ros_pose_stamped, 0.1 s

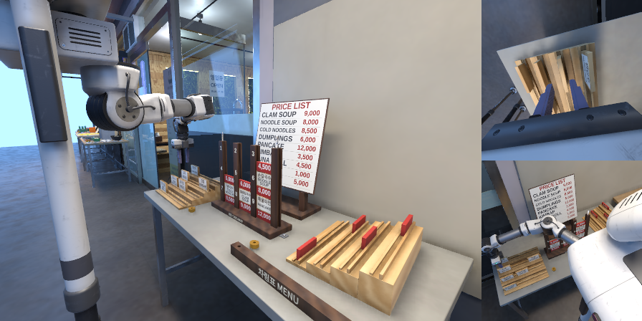R 630 509 163, 1 1 -100, 100 0 1, 31. Base. Camera 131 -670 391, 60 78 -18, 79 -61 -1
pose: {position: {x: 0.6300, y: 0.5089, z: 0.1632}, orientation: {x: -0.708, y: -0.706, z: -0.008, w: 0.002}}
gripper: {position: 0.0308}
base: {forward: 0.0000, left: 0.0000, turn_left: 0.000}

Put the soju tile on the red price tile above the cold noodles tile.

pose: {position: {x: 0.6332, y: 0.5086, z: 0.1452}, orientation: {x: -0.708, y: -0.706, z: -0.008, w: 0.002}}
